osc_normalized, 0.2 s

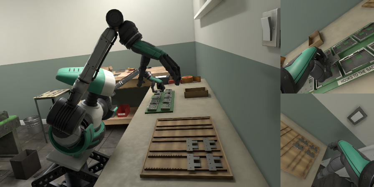R 554 -350 1174, -1 0 -100, 100 0 -1, 96, tips 15 -12 123, 21 106 124, 4 106 125, -13 107 122, -28 104 102. L 459 515 907, 4 -11 -99, -100 1 -4, 8, tips 18 -30 107, 18 -62 108, 6 -44 65, -10 -43 57, -22 -41 52. Base. Camera 622 -974 1304, -20 95 -25, 98 17 -13

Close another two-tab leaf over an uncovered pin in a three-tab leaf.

[0.000, 0.000, 0.000, 0.000, 0.000, 0.000, -1.00, 0.000, 0.000, 0.000, 0.000, 0.000, 0.000, 0.000, 0.000, 0.000, 0.000, 0.000, 0.000, 0.000, 0.000, 0.000, -0.049, 0.114, -0.036, 0.000, 0.000, 0.000, 1.00, 0.000, 0.000, 0.000, 0.000, 0.000, 0.000, 0.000, 0.000, 0.000, 0.000, 0.000, 0.000, 0.000, 0.000, 0.000, 0.000, 0.000, 0.000]
